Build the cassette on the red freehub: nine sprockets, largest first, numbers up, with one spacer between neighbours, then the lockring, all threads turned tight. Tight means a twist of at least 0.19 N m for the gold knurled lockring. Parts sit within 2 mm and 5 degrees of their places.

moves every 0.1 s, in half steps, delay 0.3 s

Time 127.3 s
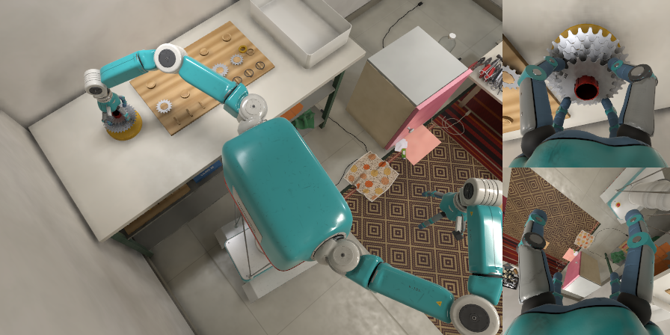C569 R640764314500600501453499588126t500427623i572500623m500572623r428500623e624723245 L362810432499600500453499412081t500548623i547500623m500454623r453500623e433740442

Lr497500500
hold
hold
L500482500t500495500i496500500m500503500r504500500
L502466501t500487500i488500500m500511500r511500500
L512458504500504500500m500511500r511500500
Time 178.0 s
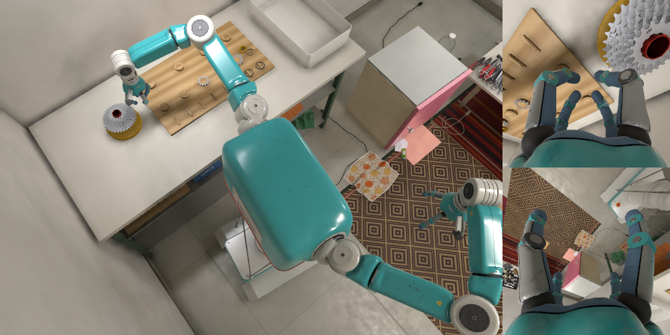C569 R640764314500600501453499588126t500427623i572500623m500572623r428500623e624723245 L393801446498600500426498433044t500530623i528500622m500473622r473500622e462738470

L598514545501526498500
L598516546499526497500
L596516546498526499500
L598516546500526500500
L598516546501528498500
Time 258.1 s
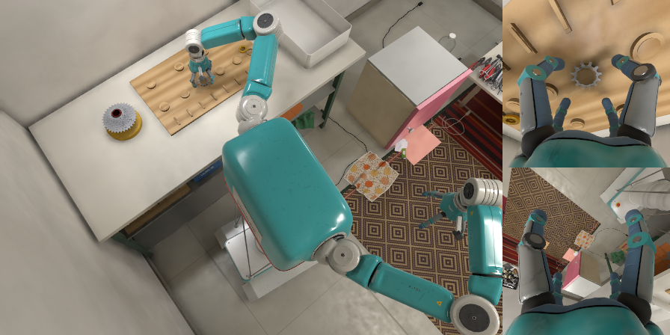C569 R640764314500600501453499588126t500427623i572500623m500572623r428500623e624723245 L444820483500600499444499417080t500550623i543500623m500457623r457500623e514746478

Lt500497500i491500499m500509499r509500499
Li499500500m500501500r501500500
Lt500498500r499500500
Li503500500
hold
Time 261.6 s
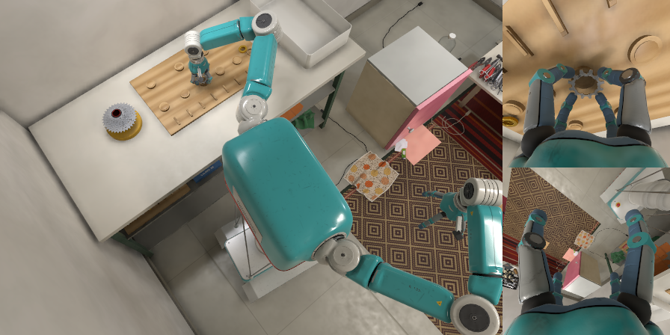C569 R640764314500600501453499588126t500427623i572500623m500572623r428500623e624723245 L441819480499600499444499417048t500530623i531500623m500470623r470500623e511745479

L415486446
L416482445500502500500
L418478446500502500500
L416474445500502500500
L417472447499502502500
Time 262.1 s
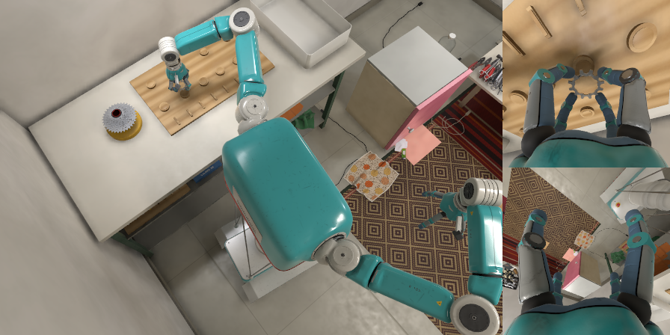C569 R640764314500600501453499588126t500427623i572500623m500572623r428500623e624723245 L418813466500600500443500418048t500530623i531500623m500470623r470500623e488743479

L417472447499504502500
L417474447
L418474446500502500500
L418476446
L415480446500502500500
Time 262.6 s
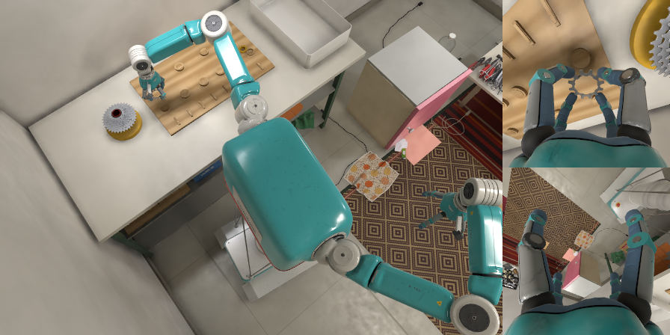C569 R640764314500600501453499588126t500427623i572500623m500572623r428500623e624723245 L395806451500600499441499419048t500530623i531500623m500470623r470500623e464739471

L415486446
L416494445501502503500
L426500452501502503500
L442502464
L461506476500502500500
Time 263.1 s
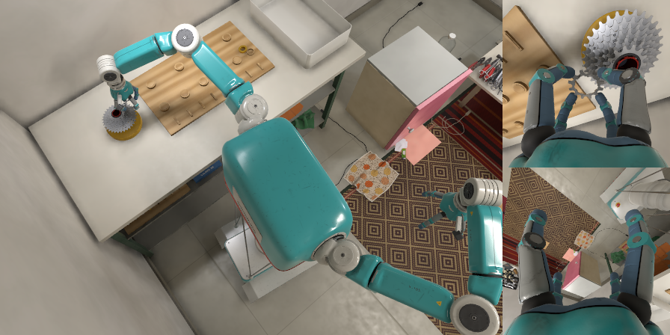C569 R640764314500600501453499588126t500427623i572500623m500572623r428500623e624723245 L372802436500600499439499420048t500530623i531500623m500470623r470500623e442736453

L479508485
L490506493
hold
hold
hold
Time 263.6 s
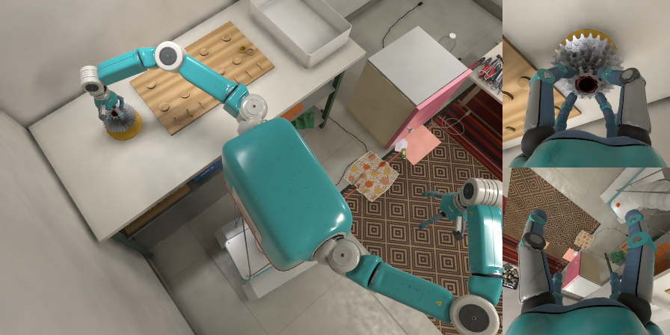C569 R640764314500600501453499588126t500427623i572500623m500572623r428500623e624723245 L362804430500600499438499421048t500530623i531500623m500470623r470500623e433739442

hold
L499502506
L497506510
L498506508
L499506506
L500504504
hold
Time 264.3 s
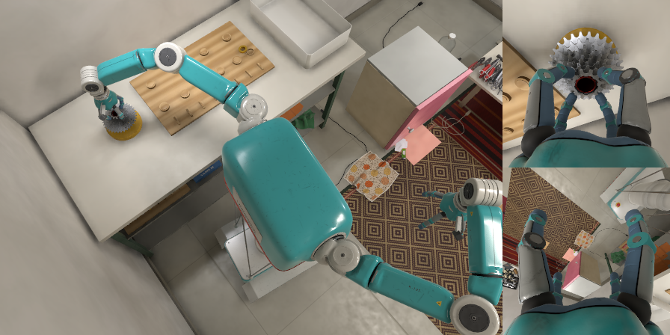C569 R640764314500600501453499588126t500427623i572500623m500572623r428500623e624723245 L362805431500600499438499421048t500530623i531500623m500470623r470500623e433739442

L500500500
hold
hold
hold
hold
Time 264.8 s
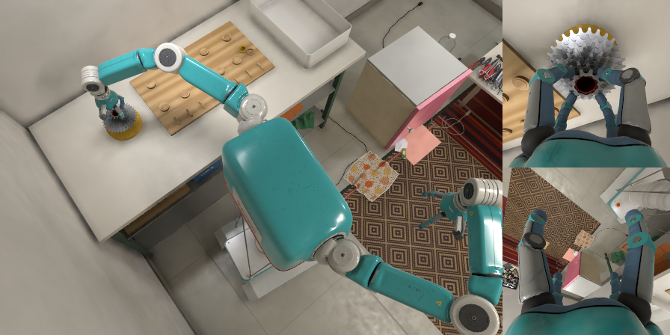C569 R640764314500600501453499588126t500427623i572500623m500572623r428500623e624723245 L362806432500600499438499421048t500530623i531500623m500470623r470500623e433740442

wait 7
Lt500498500i497500500m500503500r503500499
Lt500499500i499500500m500501500r501500500
Lt500501500i501500500m500499500r499500500
Lt500502500i502500500m500498500r498500500
Lt500504500i503500500m500497500r496500500
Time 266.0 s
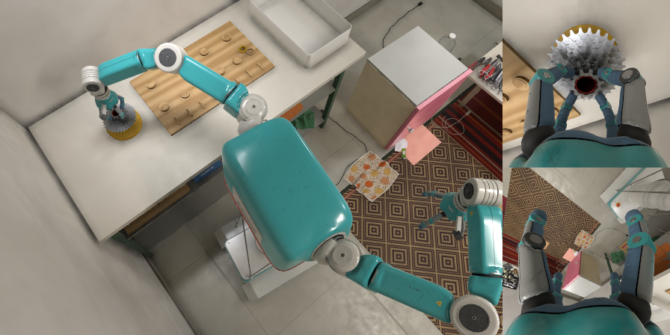C569 R640764314500600501453499588126t500427623i572500623m500572623r428500623e624723245 L362806432500600499438499421048t500531623i531500623m500469623r470500623e433740442

Lt500504500i504500500m500496500r496500500
Lm500496500r496500500
hold
hold
hold
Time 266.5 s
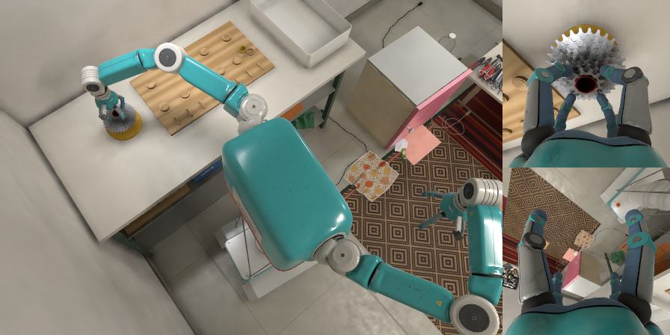C569 R640764314500600501453499588126t500427623i572500623m500572623r428500623e624723245 L362806432500600499438499421057t500535623i535500623m500465624r465500623e433740442

L500484500t500497500i497500500m500503500r503500500
L503470504t500495499i493500498m500508498r507500498
L522470518t500498500i497500500m500503500r503500500
L546478534t500495499i492500498m500508498r508500498
L565486548500502500500t500501501i501500501m500499501r499500501
L578492559500504500500
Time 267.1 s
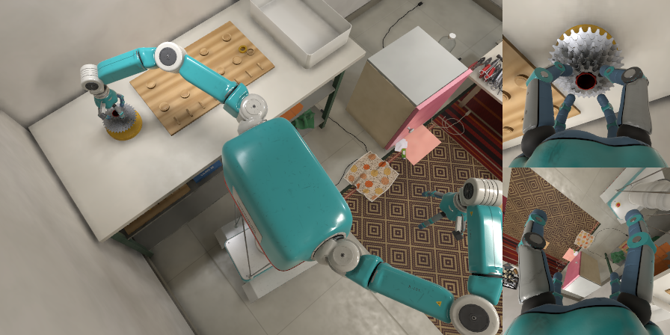C569 R640763314500600501453499588126t500427623i572500623m500572623r428500623e624723245 L363802432500600499438499421051t500532623i532500622m500468623r468500622e435738445

L585496563500506500500
L587500563498506499500m500498500
L584504564499506497500i501500500
L584506564501508498500e584526555
L583508562500508500500
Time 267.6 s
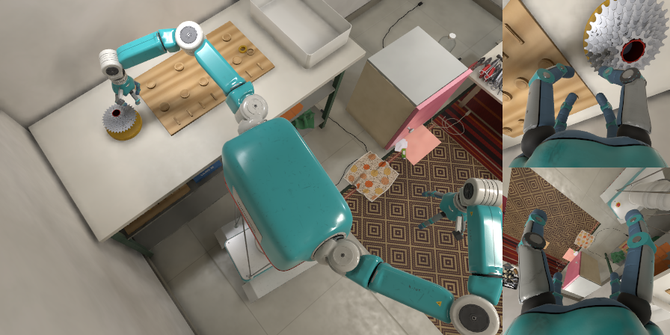C569 R640764314500600501453499588126t500427623i572500623m500572623r428500623e624723245 L383800447499600499436499423051t500533624i532500623m500468623r468500623e456737466

L585512563500508500500
L586512565501508498500
L582512563501508498500
L582514563501508498500
L584512564500510500500
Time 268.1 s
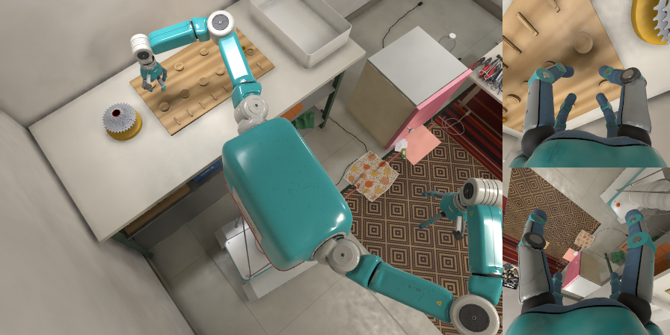C569 R640764314500600501453499588126t500427623i572500623m500572623r428500623e624723245 L406803465499600499430499428052t500533624i532500623m500467623r468500623e481744478

L584512564500510500500
L583514562500508500500
L581514561501508498500
L582514563501508498500
L584512564500510500500e568518489
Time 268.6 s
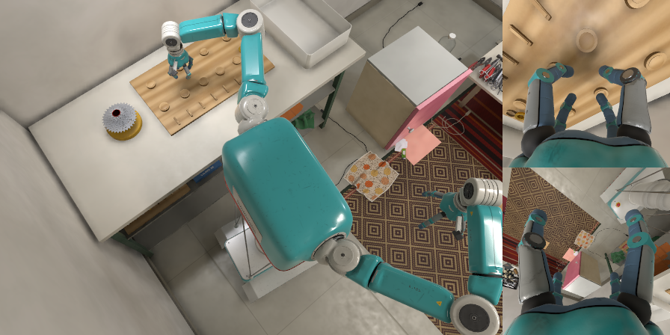C569 R640764314500600501453499588126t500427623i572500623m500572623r428500623e624723245 L430807483499600499424499434052t500533624i532500623m500467623r468500623e505747480

L584512564500510500500e563514487
L583512562501508498500e555508485
L583508562501506498500
L582506563500506500500
L584506564500508500500
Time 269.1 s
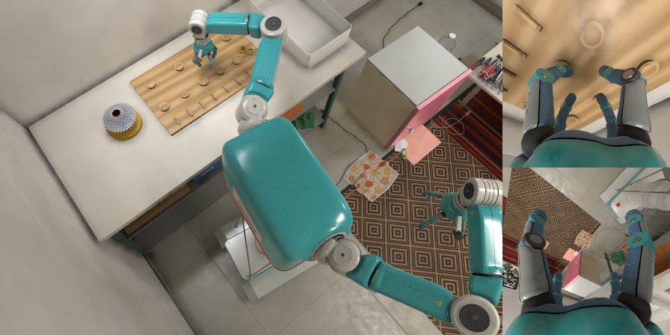C569 R640764314500600501453499588126t500427623i572500623m500572623r428500623e624723245 L456812502499600500419499442052t500533624i532500623m500467623r468500623e523750476

L584506564501508498500
L580506560501506498500
L565514548
L546520534500502500500
L522520518
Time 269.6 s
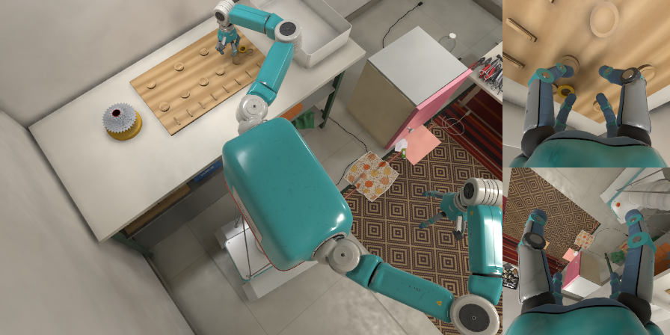C569 R640764314500600501453499588126t500427623i572500623m500572623r428500623e624723245 L477814518500600500415499447052t500533624i532500623m500467623r468500623e533752472

L506518505
L499510502
hold
L498500499
hold
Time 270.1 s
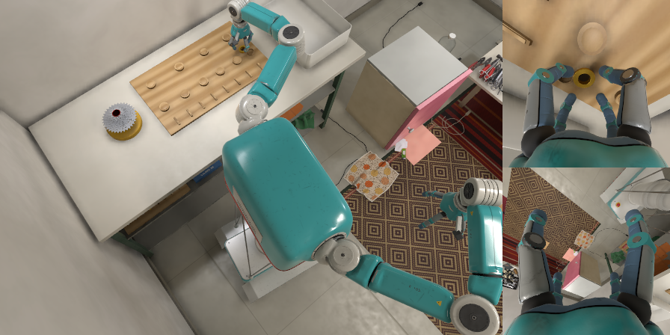C569 R640764314500600501453499588126t500427623i572500623m500572623r428500623e624723245 L486820524499600499415499448052t500533624i532500623m500467623r468500623e534756472

hold
hold
L501508503500502496500
L503520508501502494500
L501526507500500491500
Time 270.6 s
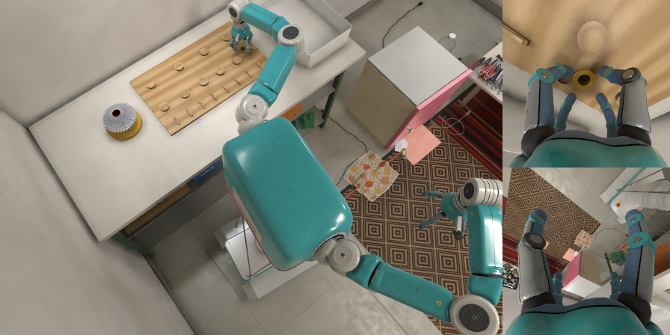C569 R640764314500600501453499588126t500427623i572500623m500572623r428500623e624723245 L485820525499600499415499448052t500533624i532500623m500467623r468500623e534756472

L503522504499498488500
L502514501500500491500
L498508499499500493500
L498504499500500496500
hold
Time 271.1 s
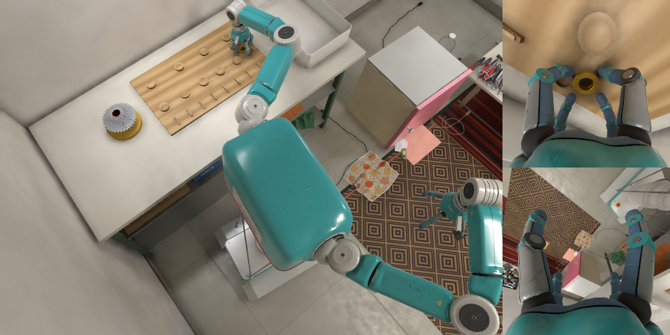C569 R640764314500600501453499588126t500427623i572500623m500572623r428500623e624723245 L487826526507600499415506448052t500533624i532500623m500467623r468500623e531758474

hold
Lt500495500i496500500m500504500r505500500
Lt500494500i495500500m500505500
Lt500494500i495500500m500505500r505500500
Lt500494500i495500500m500505500r505500500
Li495500500m500505500r505500500
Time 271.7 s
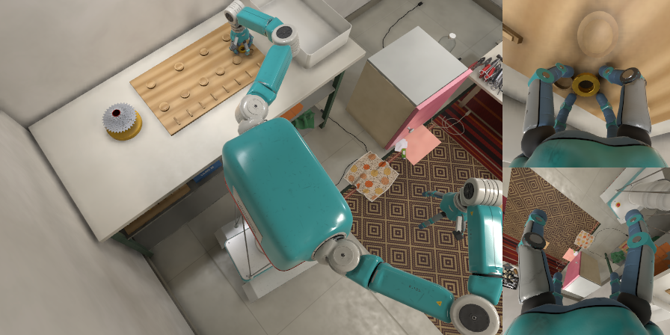C569 R640764314500600501453499588126t500427623i572500623m500572623r428500623e624723245 L486827526509600499415507448048t500531624i531500623m500469623r470500623e530758474

Lt500496499i496500499m500504499r504500499
Lt500493497i492500497m500509497r509500497
hold
hold
Lt500495498
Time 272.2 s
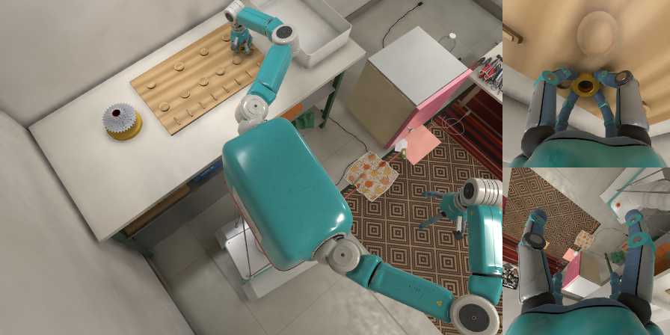C569 R640764314500600501453499588126t500427623i572500623m500572623r428500623e624723245 L486827526509600499415507448036t500524623i525500623m500474623r475500623e530758474

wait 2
L498490499
L498480499
L494466495
L486458488
L461458471
L433462451
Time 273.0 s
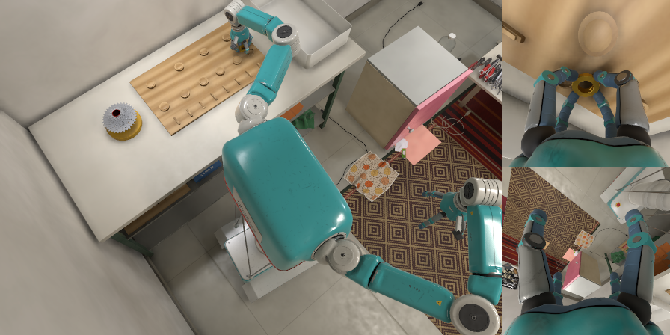C569 R640764314500600501453499588126t500427623i572500623m500572623r428500623e624723245 L486824526509600499415507448036t500523623i525500623m500474623r476500623e530756474

L420474440500496500500
L417486438499492502500
L417488438499490502500
L417488438499490502500
L417486438499490502500
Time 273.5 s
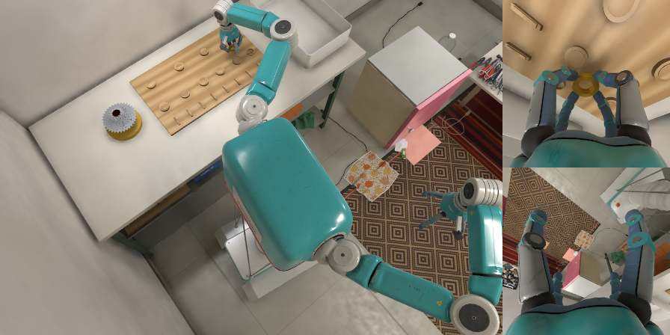C569 R640764314500600501453499588126t500427623i572500623m500572623r428500623e624723245 L472815515509600500416508446036t500523623i525500623m500474623r476500623e525750475

L417482438499488502500
L419480439499486502500
L417480438498486504500
L417480438498486504500
L417480438498484504500
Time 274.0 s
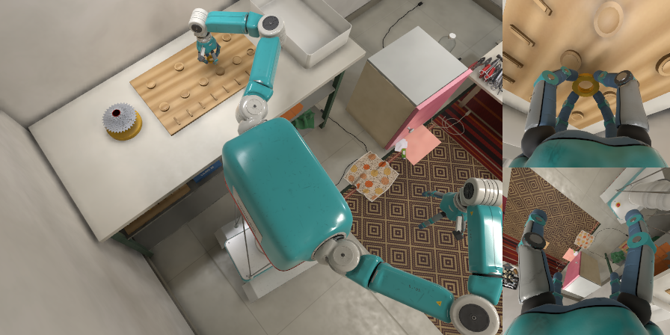C569 R640764314500600501453499588126t500427623i572500623m500572623r428500623e624723245 L449812498508600500422506437036t500523623i525500623m500474623r476500623e512748479

L419480439499484502500
L419478439499484502500
L419478439498484504500
L419478439498486504500
L418478441498486504500
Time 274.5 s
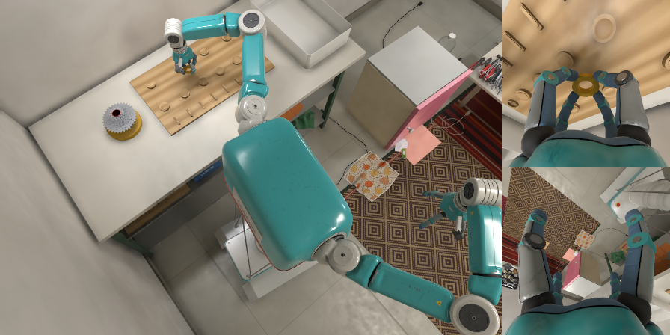C569 R640764314500600501453499588126t500427623i572500623m500572623r428500623e624723245 L426807481505600500432504427036t500523623i525500623m500474623r476500623e493746480

L419480439500484504500
L417480438500484504500
L419480439499486502500
L419482439499486502500
L417484438499486502500
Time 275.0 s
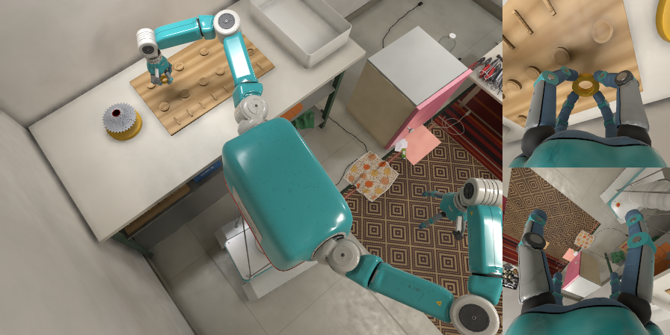C569 R640764314500600501453499588126t500427623i572500623m500572623r428500623e624723245 L404801464502600500444501417036t500523623i525500623m500474623r476500623e472741475

L417486438498488504500
L419488439500488504500
L419492439501490503500
L419496439501490503500
L431500450499492502500e438496427
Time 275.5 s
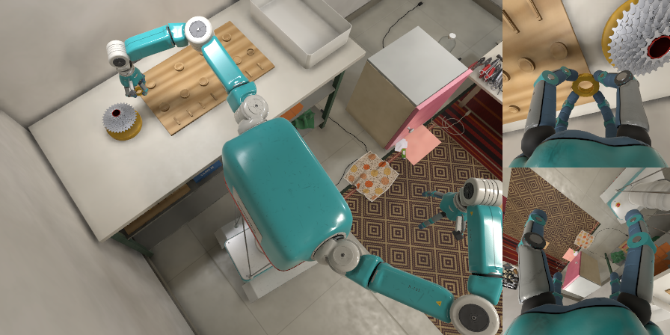C569 R640764314500600501453499588126t500427623i572500623m500572623r428500623e624723245 L379797446500600499455499410036t500523623i525500623m500474623r476500623e449736460

L450504462499496502500
L469504478
L483508489
L492504494
L496502498
